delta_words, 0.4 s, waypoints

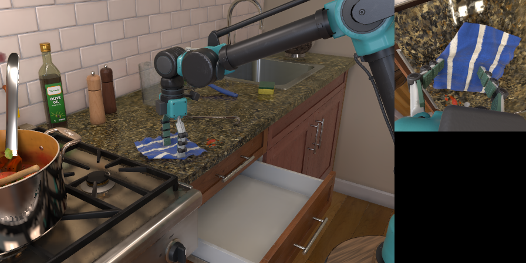R -69 492 1026, 0 100 1, -48 -1 88, 90. Camera 1414, 0 39 92, 100 0 0

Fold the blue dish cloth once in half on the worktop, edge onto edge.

R right 25 near 20 ccw 18 close 1
